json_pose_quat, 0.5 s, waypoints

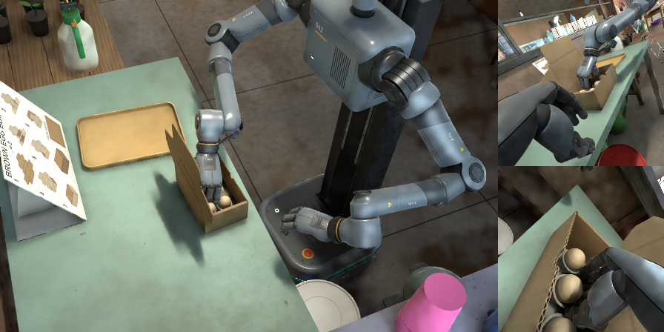R 546 53 812, 20 -3 -98, 29 96 3, 25, tips 18 18 123, 26 74 126, 6 45 81, -13 40 67. L 407 315 891, 6 -38 -92, -62 71 -33, 31, tips 17 -23 124, 26 -71 125, 6 -70 124, -15 -71 121. Base. Camera 962 913 2080, -35 -54 -76, -87 49 4
{"right": {"position": [0.546, 0.053, 0.812], "rotation": [0.103, 0.146, 0.984, 0.002], "gripper": 0.025, "thumb": [0.018, 0.018, 0.123], "index": [0.026, 0.074, 0.126], "middle": [0.006, 0.045, 0.081], "ring": [-0.013, 0.040, 0.067]}, "left": {"position": [0.407, 0.315, 0.891], "rotation": [0.035, 0.331, -0.923, 0.193], "gripper": 0.031, "thumb": [0.017, -0.023, 0.124], "index": [0.026, -0.071, 0.125], "middle": [0.006, -0.070, 0.124], "ring": [-0.015, -0.071, 0.121]}, "base": [0.000, 0.000, 0.000]}

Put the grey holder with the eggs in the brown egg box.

{"right": {"position": [0.546, 0.053, 0.837], "rotation": [0.115, 0.116, 0.987, 0.002], "gripper": 0.031, "thumb": [0.016, 0.013, 0.124], "index": [0.026, 0.076, 0.125], "middle": [0.006, 0.044, 0.077], "ring": [-0.013, 0.040, 0.066]}, "left": {"rotation": [0.036, 0.331, -0.923, 0.192], "thumb": [0.017, -0.024, 0.123], "index": [0.025, -0.070, 0.125]}}
